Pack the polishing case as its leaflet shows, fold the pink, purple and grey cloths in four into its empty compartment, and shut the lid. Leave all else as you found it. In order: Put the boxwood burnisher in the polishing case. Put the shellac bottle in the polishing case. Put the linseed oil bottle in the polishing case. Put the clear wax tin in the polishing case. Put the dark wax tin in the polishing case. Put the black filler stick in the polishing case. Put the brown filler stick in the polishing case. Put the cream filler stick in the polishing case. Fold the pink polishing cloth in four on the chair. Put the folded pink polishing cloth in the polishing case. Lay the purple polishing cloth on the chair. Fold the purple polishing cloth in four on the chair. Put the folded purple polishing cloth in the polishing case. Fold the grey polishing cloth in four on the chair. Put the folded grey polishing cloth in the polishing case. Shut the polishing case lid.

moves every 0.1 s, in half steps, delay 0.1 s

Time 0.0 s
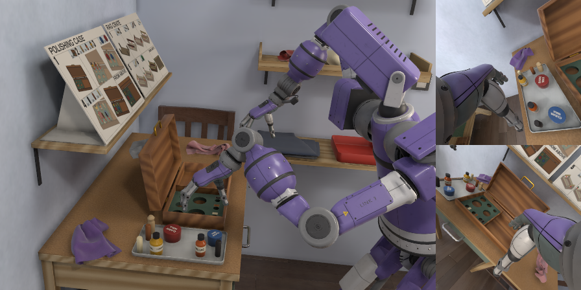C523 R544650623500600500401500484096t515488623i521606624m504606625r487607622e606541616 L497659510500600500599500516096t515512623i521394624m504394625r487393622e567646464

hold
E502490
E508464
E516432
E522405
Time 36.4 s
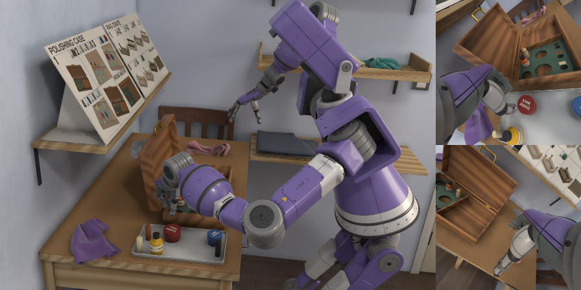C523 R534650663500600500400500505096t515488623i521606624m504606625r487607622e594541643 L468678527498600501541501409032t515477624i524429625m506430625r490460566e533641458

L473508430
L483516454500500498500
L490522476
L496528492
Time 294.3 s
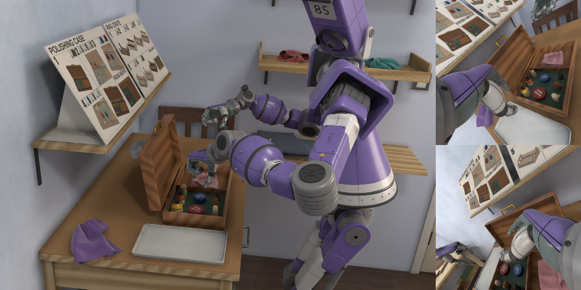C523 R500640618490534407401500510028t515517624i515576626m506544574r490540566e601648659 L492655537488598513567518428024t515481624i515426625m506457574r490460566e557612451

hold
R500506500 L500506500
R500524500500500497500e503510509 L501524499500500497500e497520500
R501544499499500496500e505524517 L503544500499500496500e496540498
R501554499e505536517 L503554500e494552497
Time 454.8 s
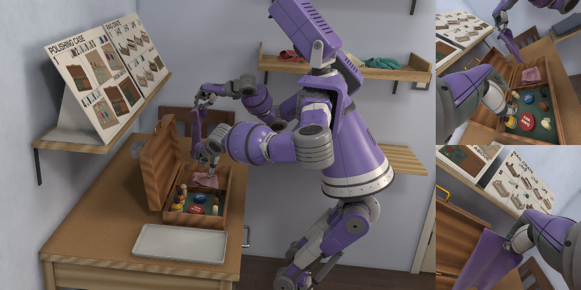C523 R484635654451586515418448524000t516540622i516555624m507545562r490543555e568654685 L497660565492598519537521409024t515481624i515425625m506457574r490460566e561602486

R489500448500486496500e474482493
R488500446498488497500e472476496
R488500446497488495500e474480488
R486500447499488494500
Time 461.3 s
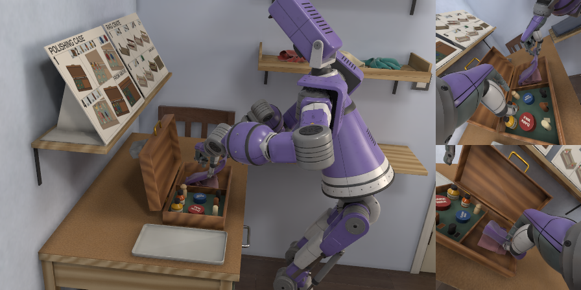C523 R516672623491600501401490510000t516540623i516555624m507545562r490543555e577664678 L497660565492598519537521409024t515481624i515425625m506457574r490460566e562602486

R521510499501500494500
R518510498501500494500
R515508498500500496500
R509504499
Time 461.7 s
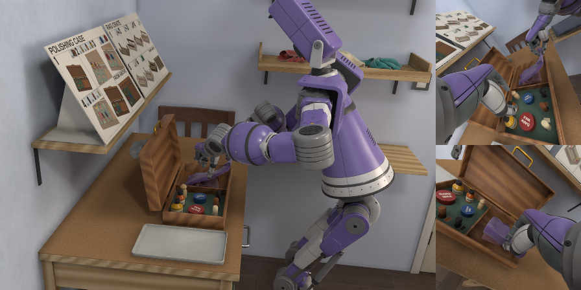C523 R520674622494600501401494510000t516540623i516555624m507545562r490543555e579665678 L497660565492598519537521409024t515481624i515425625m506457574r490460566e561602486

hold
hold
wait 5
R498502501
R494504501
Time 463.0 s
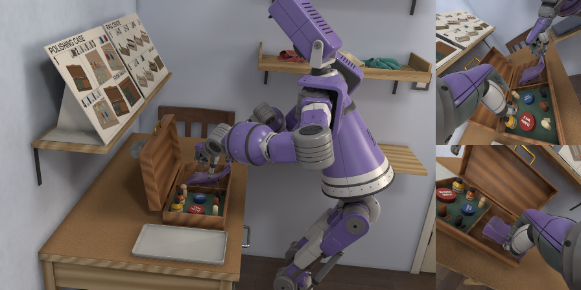C523 R518677623494600501401494510000t516540623i516555624m507545562r490543555e579665678 L497660565492598519537521409024t515481624i515425625m506457574r490460566e562602486

R478512502
R475510501499500503500
R471506502
R464504503499500503500e485490502
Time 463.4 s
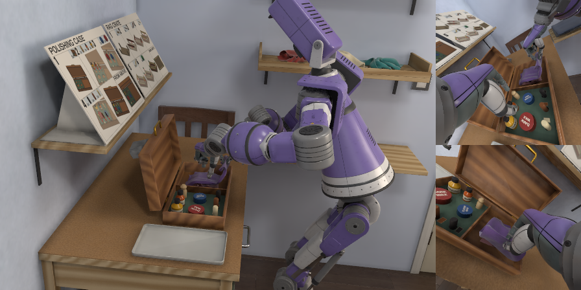C523 R513679623493600501401493510000t516540623i516555624m507545562r490543555e578665678 L497660565492598519537521409024t515481624i515425625m506457574r490460566e562602486

R463502504500500504500
R464502503
R463504502499500503500
R464506503500500504500
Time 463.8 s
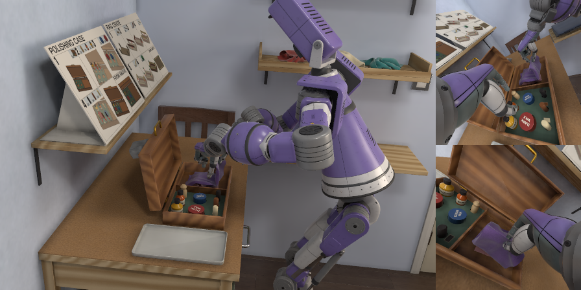C523 R505680624491600501401491510000t516540623i516555624m507545562r490543555e574663678 L497660565492598519537521409024t515481624i515425625m506457574r490460566e562602486

R464508503
R464512503499500503500
R466514502499500503500
R466514502500500504500
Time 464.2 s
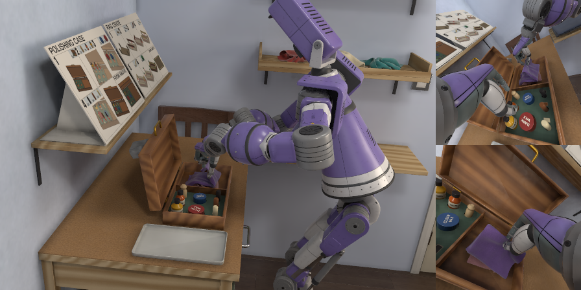C523 R497682625489599501401489510000t516540623i516555624m507545562r490543555e572662677 L497660565492598519537521409024t515481624i515425625m506457574r490460566e562602486

R467514504
R467516504499500503500
R471518502499500503500e490494499
R475518501
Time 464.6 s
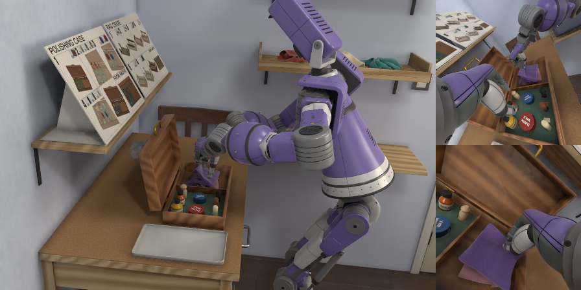C523 R489685626487599501401487510000t516540623i516555624m507545562r490543555e570661676 L497660565492598519537521409024t515481624i515425625m506457574r490460566e561602486

R478520502
R480520503
R482520502
R482518502
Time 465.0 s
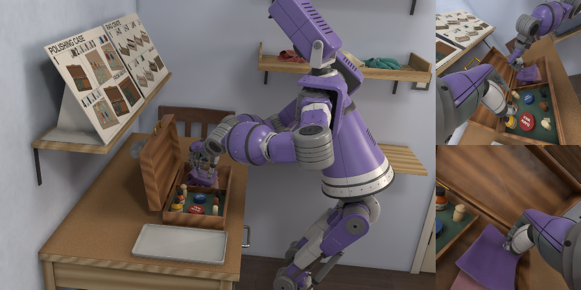C523 R484690626486599502401486510000t516540623i516555624m507545562r490543555e569661675 L497660565492598519537521409024t515481624i515425625m506457574r490460566e562602486

R487514501
R491508501
R497504499
hold
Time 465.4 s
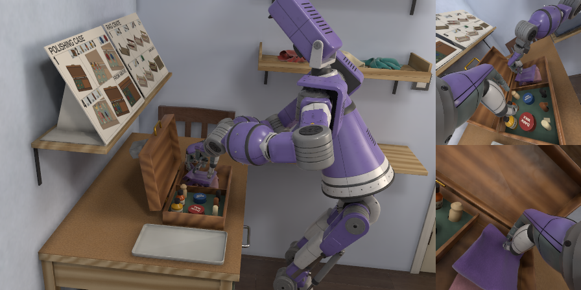C523 R482692627486599502401486510000t516540623i516555624m507545562r490543555e568661674 L497660565492598519537521409024t515481624i515425625m506457574r490460566e562602486

hold
hold
R500502500
R498504501
R498508501501500497500
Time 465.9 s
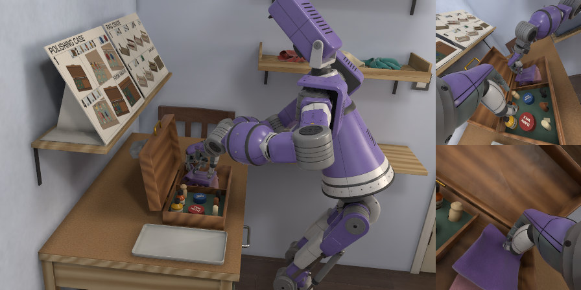C523 R482693627486599502402486510000t516540623i516555624m507545562r490543555e569661674 L497660565492598519537521409024t515481624i515425625m506457574r490460566e562602486

R497510499500500496500
R497510499500500496500
R496508500
R496504500499500498500
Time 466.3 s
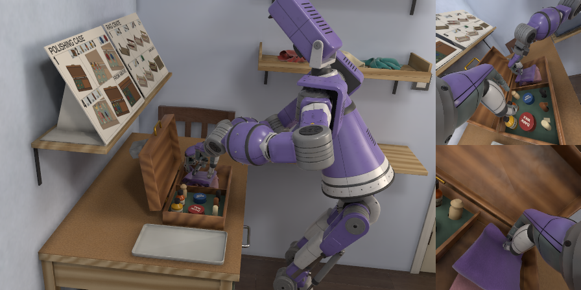C523 R481695627489599501401489510000t516540623i516555624m507545562r490543555e568660673 L497660565492598519537521409024t515481624i515425625m506457574r490460566e562602486

R496502500
R496502500t501509497i502489496m500499503r500499503
R496502500t500499500i500499499m500500505r500499505
R496500500t499492502i499506501m500499509r500496507
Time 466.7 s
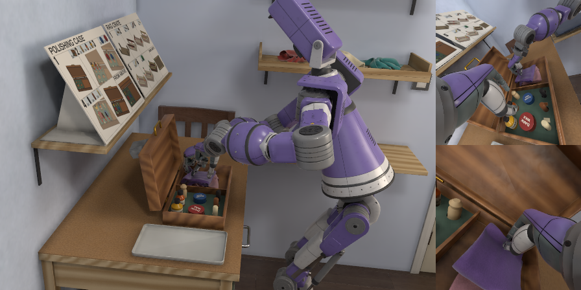C523 R480695627490599501401490510000t516540623i517555624m507545565r490542558e567660672 L497660565492598519537521409024t515481624i515425625m506457574r490460566e562602486

R496500500t499491502i499507501m500499505r500498507
R496498500t499490501i498509501m500500503r500499506
R496498500t500496500i499504500m500500502
R496498500t500495500i499505500
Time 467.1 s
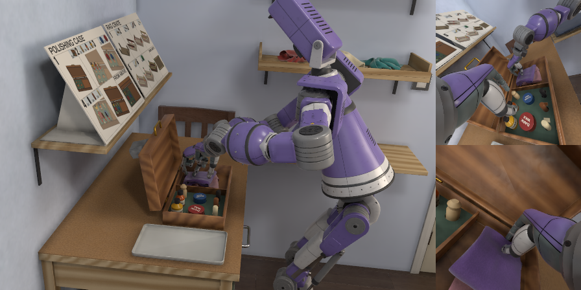C523 R479695627489599501401489510009t515530624i515564625m507544571r490540566e567660672 L497660565492598519537521409024t515481624i515425625m506457574r490460566e562602486

R497498499t500498500i500503500m499500502
R497496499t500495500i500505500
R498494501t500497500i500503500m500500501
R498490501501500502500m500499501
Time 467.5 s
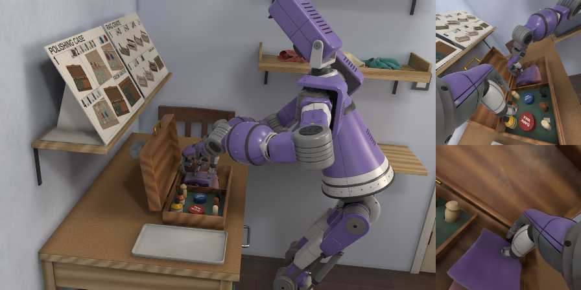C523 R479694627489599501401489510016t515526624i515568625m506544573r490540566e566659672 L497660565492598519537521409024t515481624i515425625m506457574r490460566e562602486

R498486501500500504500
R500482500501500506500
R503480501501500506500
R504478500500500504500
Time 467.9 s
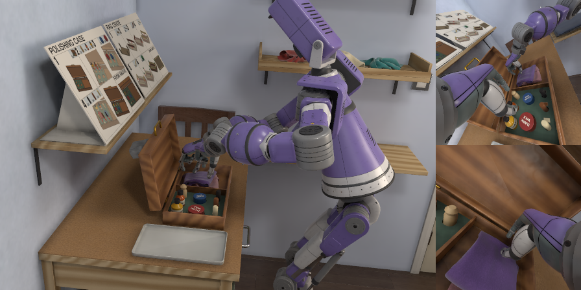C523 R479690627486599502402485510016t515525624i515569625m506543574r490540566e567659673 L497660565492598519537521409024t515481624i515425625m506457574r490460566e562602486

R504478500500500504500
R502484499500500504500
R500490500
Re497494507
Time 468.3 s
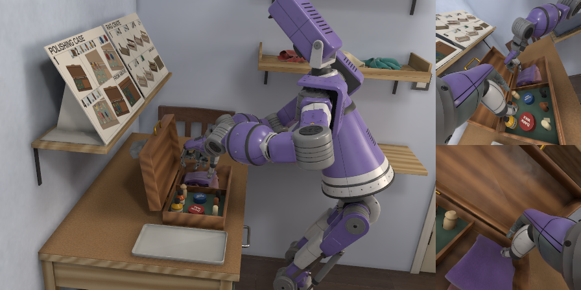C523 R479687627483598502402483510016t515525624i515569625m506543574r490540566e567659673 L497660565492598519537521409024t515481624i515425625m506457574r490460566e562602486

R500498500
hold
hold
R505496508499500503500
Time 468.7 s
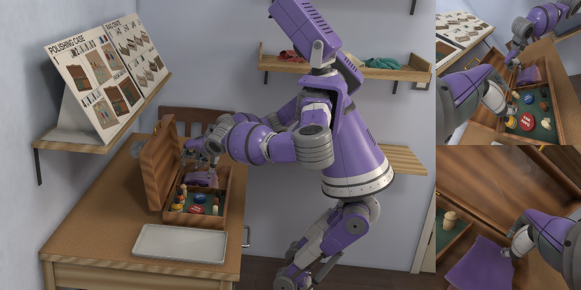C523 R479687627483599502402483510016t515525624i515569625m506543574r490540566e566659674 L497660565492598519537521409024t515481624i515425625m506457574r490460566e561602486

R511492521501502506500
R519486538503504512500
R526482552501506516500
R525484562499510517500
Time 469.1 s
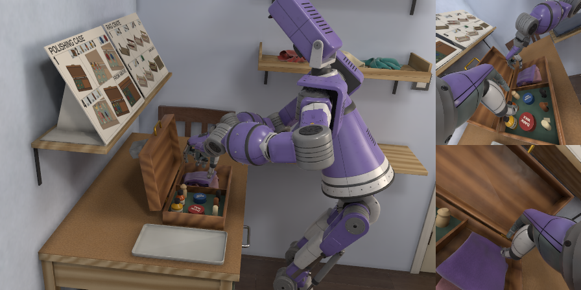C523 R483684634475597503404474513016t515525624i515569625m506543574r490540566e573661681 L497660565492598519537521409024t515481624i515425625m506457574r490460566e561602486

R517488569500512514500e541504547
R508494573497514511500e535498544
R500500575495514508500
R498502577494514506500
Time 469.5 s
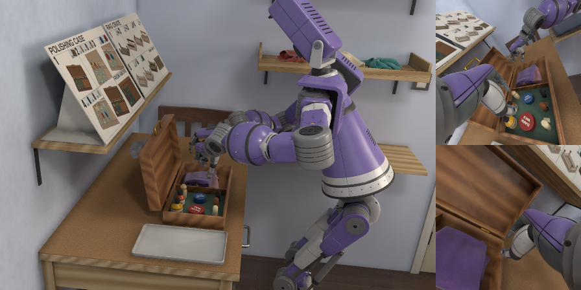C523 R485682650467594504408466522016t515525624i515569625m506543574r490540566e581661690 L497660565492598519537521409024t515481624i515425625m506457574r490460566e562602486

R498504577494516506500
R494504574493516507500
R490506575493516507500t501499500i500501500
R485506571493516504500e515490521
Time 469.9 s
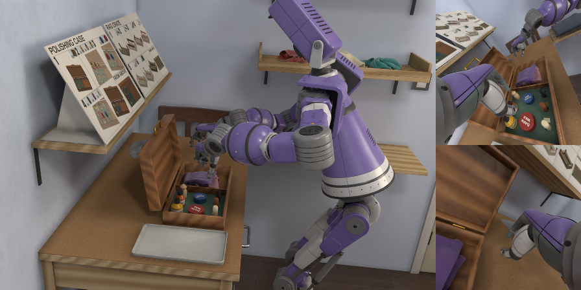C523 R484683667462593504414464535016t515525624i515569625m506543574r490540566e588660695 L497660565492598519537521409024t515481624i515425625m506457574r490460566e562602486

R481506568492518505500t500498500i500502500e508490516
R476508567489520505500
R474510564485520502500t500498500i500502500
R467508561484520501500t500498500
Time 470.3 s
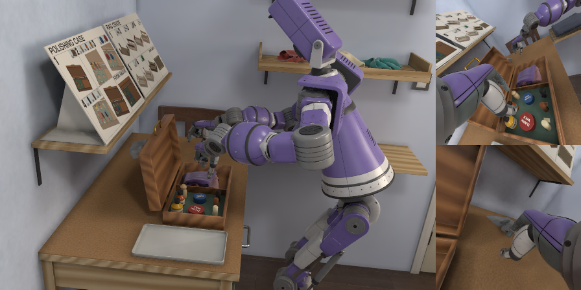C523 R479684681460592501420465550019t515523624i515571625m506543574r490540566e588659697 L497660565492598519537521409024t515481624i515425625m506457574r490460566e561602486

R463512561483522499500t500497500i500502500
R461512558484522501500t500498500
R459512556484522501500t500498500i500502500
R459512556484520501500
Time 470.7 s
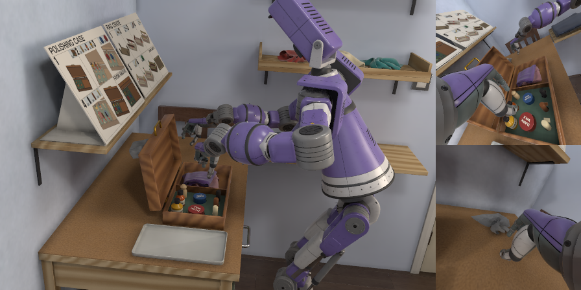C523 R471687694460592495430473566022t515521624i515573625m506543574r490540566e582657695 L497660565492598519537521409024t515481624i515425625m506457574r490460566e561602486

R464510551485518502500e468484494
R473508540488516500500t500499500
R484504524493510500500
R493502511
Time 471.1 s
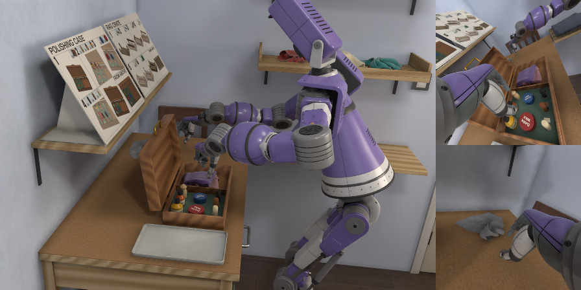C523 R465689703459591491438479576024t515520624i516574625m506543574r490540566e576654694 L497660565492598519537521409024t515481624i515425625m506457574r490460566e562602486

hold
hold
hold
R497502499498502501500t500501500
R493506497495506503500t501500500i499501500
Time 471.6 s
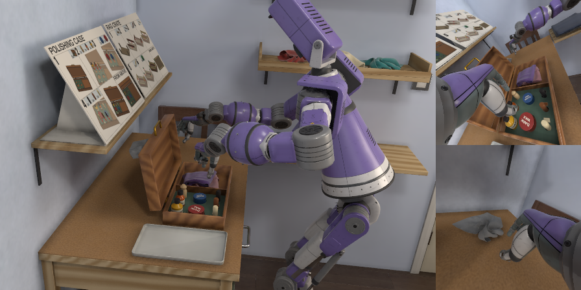C523 R464689703458590491439480576024t515520624i516574625m506543574r490540566e576654694 L497660565492598519537521409024t515481624i515425625m506457574r490460566e561602486

R488508496492510505500t501505500i500496500r500500499
R483512496486512508500t500501500i500499500r500501500
R481512496485514510500t500505499i500495499r500500499
R481514496485516510500t500499500i500501500r500500501
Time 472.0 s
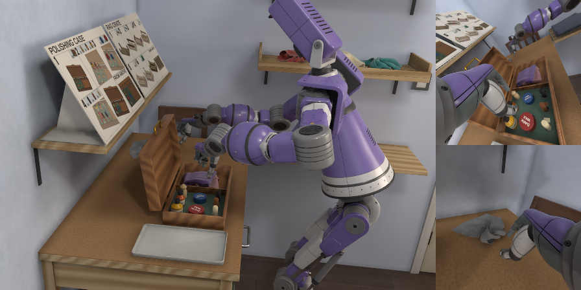C523 R461691702453587487447484583020t515523624i515572625m506543574r490540566e573656689 L497660565492598519537521409024t515481624i515425625m506457574r490460566e561602486

R480514494483516511500i500500501
R480514494482516509500t500499501
R479514497484516508500t500504500i500496500r500500499
R479514497485516510500t500501500i500498499r500500499
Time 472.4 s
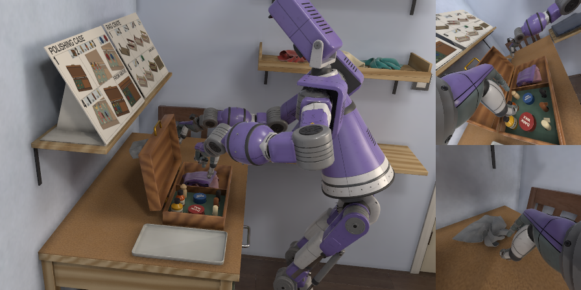C523 R456694701445581482458492590019t515523624i515571626m506543574r490540566e569656684 L497660565492598519537521409024t515481624i515425625m506457574r490460566e561602486

R481514496485516510500
R482512494485514510500i499501500
R486508497490510506500
R492506498493508504500
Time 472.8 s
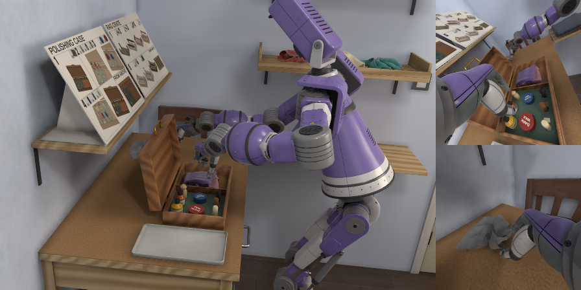C523 R452697700438575479467499594019t515523624i515571625m506543574r490540566e565655679 L497660565492598519537521409024t515481624i515425625m506457574r490460566e561602486

hold
R499500498
hold
hold
R500504500i500499500
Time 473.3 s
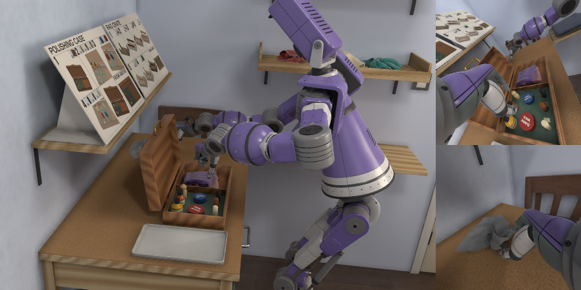C523 R451697700436574479469500595019t515523624i515571625m506543574r490540566e565655678 L497660565492598519537521409024t515481624i515425625m506457574r490460566e561602486

R499508498499502503500t500505499i501495499m500500499
R498514497499506503500t500501500i500498500m500500501
R497520495499508503500t500504499i500496499m500501500
R495520492499510506500t500500501i500500501m500500501
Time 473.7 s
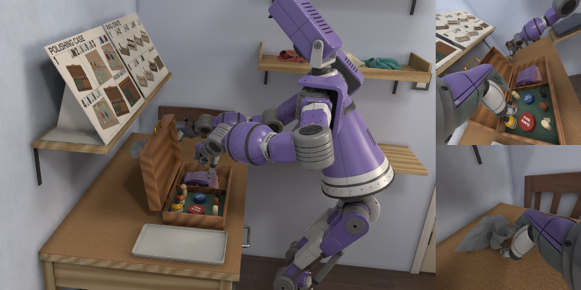C523 R451699700435573481472500596015t515525624i515569625m506543574r490540566e564655676 L497660565492598519537521409024t515481624i515425625m506457574r490460566e561602486

R495520492499510506500t500503500i500496500m500500499
R494518494499508503500t500499501i500500501m500500501
R492514495499506503500
R488510496m500500501
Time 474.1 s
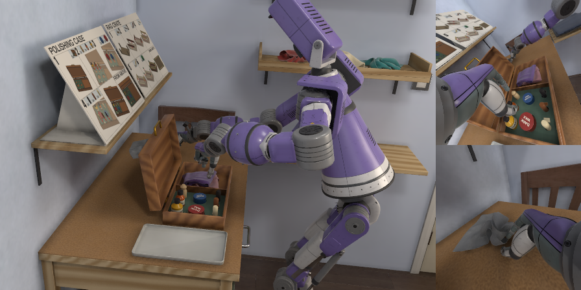C523 R449703698431571485478500598014t515526624i515567626m506543574r490540566e561654672 L497660565492598519537521409024t515481624i515425625m506457574r490460566e561602486

R486504497
R485500498500502500500
R485502498
R483502499
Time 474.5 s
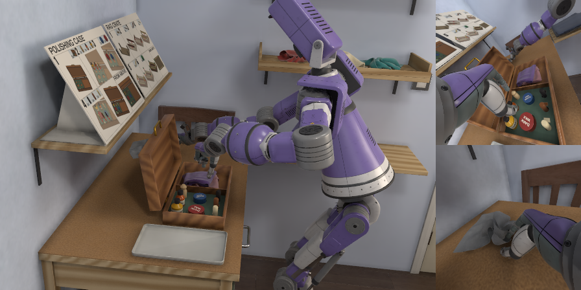C523 R446704698431571485479500598015t515525625i515568626m506543575r490540566e556649670 L497660565492598519537521409024t515481624i515425625m506457574r490460566e561602486

R486502500
R491502501
R496500500i499500499
R497500499t499500499
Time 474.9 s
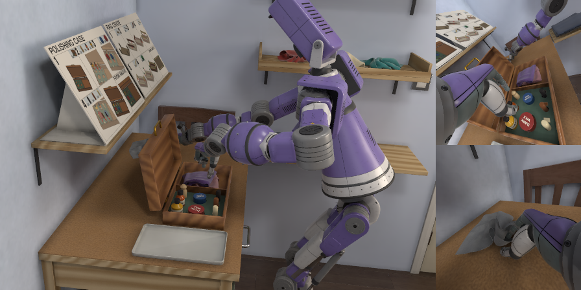C523 R444704698431571485479500598015t516525625i515567626m506543575r490540566e551644668 L497660565492598519537521409024t515481624i515425625m506457574r490460566e561602486

hold
hold
hold
Rt500503500i501497500m500500499
Rt500507499i501493499m500500497r500500498
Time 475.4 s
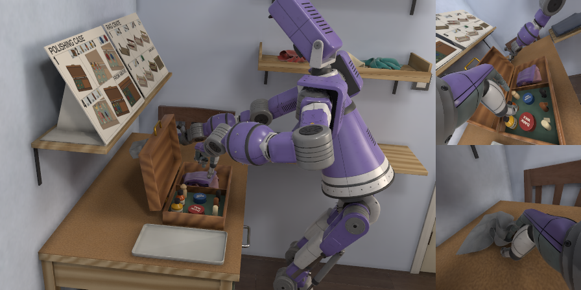C523 R443704698431571485479500598015t515526624i515567625m506543575r490540566e550643668 L497660565492598519537521409024t515481624i515425625m506457574r490460566e561602486

Rt500500501i500501500m500501500r500500501
Rm500500501r500500501
Rt500496501
hold
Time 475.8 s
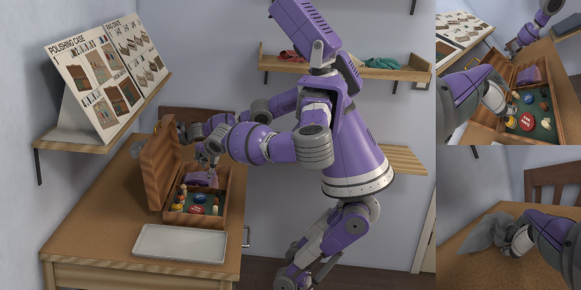C523 R443704698431571486479500598013t515527624i515567625m506544574r490540566e550643668 L497660565492598519537521409024t515481624i515425625m506457574r490460566e561602486

hold
R500502500
R500502500499498503500i500500501
R500504500500498504500t499500500
R498504501500498504500t499501500i500499500e500498507
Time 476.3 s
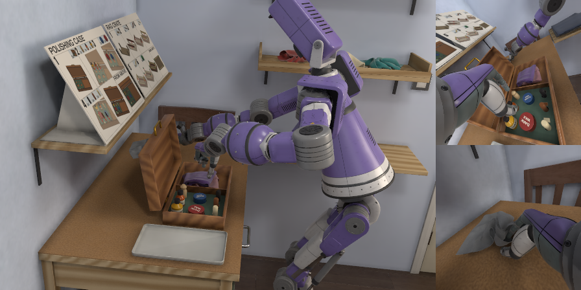C523 R443704698430570485479500598014t516526625i515567626m506543574r490540566e550643668 L497660565492598519537521409024t515481624i515425625m506457574r490460566e561602486

R498506501501498506500t499506499i500496499r500500499e499496506
R499506503501498506500t500510498i501491498m500500497r500500497e498496501
R501506502t499501500i499500500m500501500r500501500
Rt497499500i499503501m500500501r500500501
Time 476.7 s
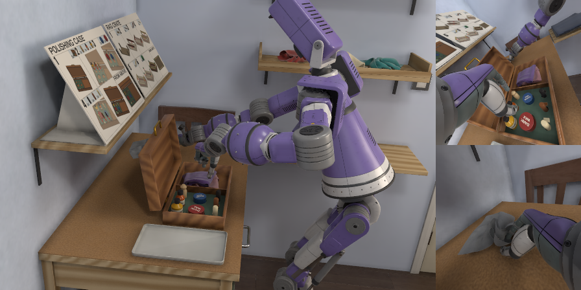C523 R443705698427567484477498597006t517531624i516561624m506543573r490540564e550642669 L497660565492598519537521409024t515481624i515425625m506457574r490460566e562602486

Rt497496501i499505501
Rt497497501i499503501
Rt498504499i500496499m500500499r500500499
Rt499510497i501490497m500500497r500500497
Rt500517495i503484495
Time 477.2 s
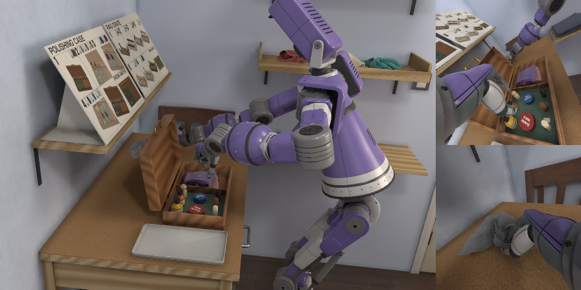C523 R443705698427567484477498597003t517533624i516559624m506543573r490540565e550643669 L497660565492598519537521409024t515481624i515425625m506457574r490460566e561602486

Rt500517495i503485495m500500497r500500497
Rt500512496m500500497r500500497
Rt499513496i501489496m500500497
Rt499513495i501488495m500500497r500500497
